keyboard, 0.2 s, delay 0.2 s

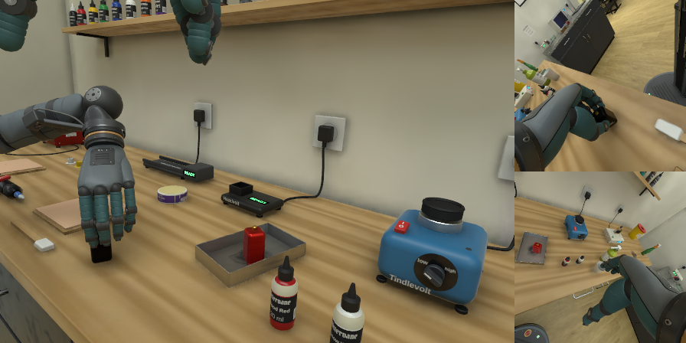R -98 -24 225, 0 100 0, 99 0 13, 96, tips 15 -12 123, 21 106 124, 4 106 125, -13 107 122, -28 104 102. L -238 239 464, 2 100 -3, -36 4 93, 24, tips 16 -29 124, 21 -68 125, 4 -66 126, -12 -62 122, -28 -64 109. Camera 286, 1 27 96, 100 -5 0

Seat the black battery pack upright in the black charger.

L> d8 r25 w11 q3 x14
